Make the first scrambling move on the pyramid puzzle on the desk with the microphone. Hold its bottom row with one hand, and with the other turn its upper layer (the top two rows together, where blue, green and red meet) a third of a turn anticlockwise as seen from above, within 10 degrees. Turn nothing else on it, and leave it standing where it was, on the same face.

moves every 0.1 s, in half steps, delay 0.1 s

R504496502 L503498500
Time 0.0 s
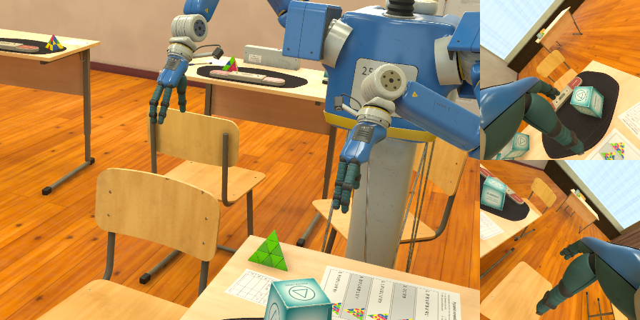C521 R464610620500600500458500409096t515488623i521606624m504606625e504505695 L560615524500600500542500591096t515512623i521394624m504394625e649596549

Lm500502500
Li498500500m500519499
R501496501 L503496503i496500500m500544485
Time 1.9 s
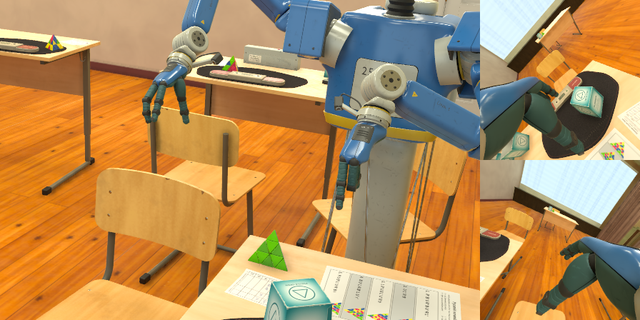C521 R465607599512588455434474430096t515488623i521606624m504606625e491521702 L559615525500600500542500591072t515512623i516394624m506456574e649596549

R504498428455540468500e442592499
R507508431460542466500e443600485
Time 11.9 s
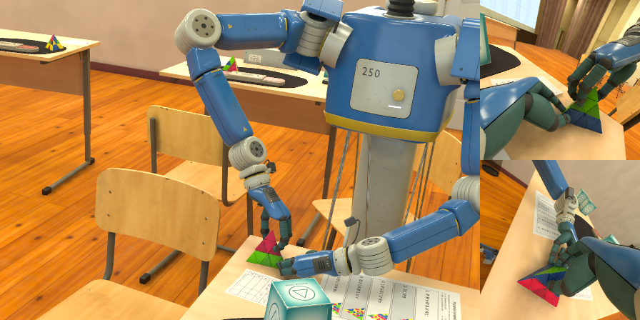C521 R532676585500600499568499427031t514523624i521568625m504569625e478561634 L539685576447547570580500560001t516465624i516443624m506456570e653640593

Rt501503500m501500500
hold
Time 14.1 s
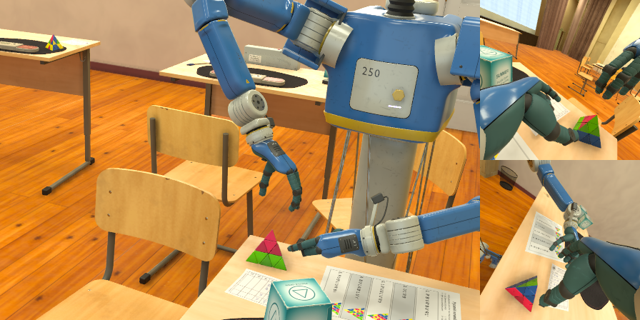C521 R533646585501600500572499431085t515497625i521596626m504597625e481533640 L549664562447547570580500560047t515496624i515411625m506456574e666633582

hold
hold
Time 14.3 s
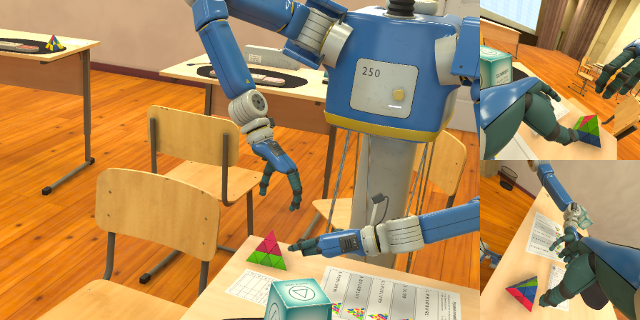C521 R533646585501600500572499431085t515497625i521596626m504597625e481533640 L549664562447547570580500560047t515496624i515411625m506456574e666633582

hold
hold
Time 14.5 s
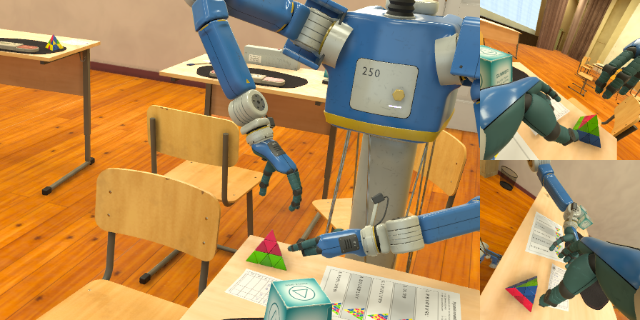C521 R532646585501600500572499431085t515497625i521596626m504597625e481533640 L549664562447547570580500560047t515496624i515411625m506456574e666633582

hold
hold
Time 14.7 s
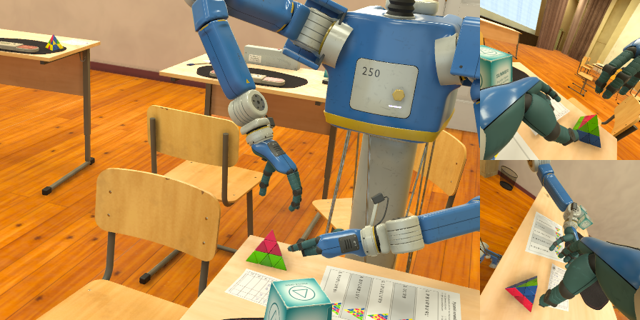C521 R533646585501600500572499431085t515497625i521596626m504597625e481533640 L549664562447547570580500560047t515496624i515411625m506456574e666633582

hold
hold
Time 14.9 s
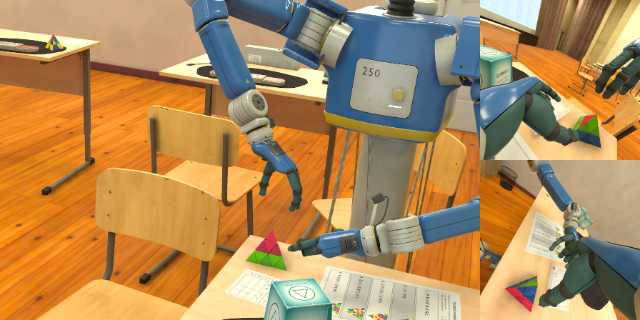C521 R533646585501600500572499431085t515497625i521596626m504597625e481533640 L549664562447547570580500560047t515496624i515411625m506456574e666633582

done
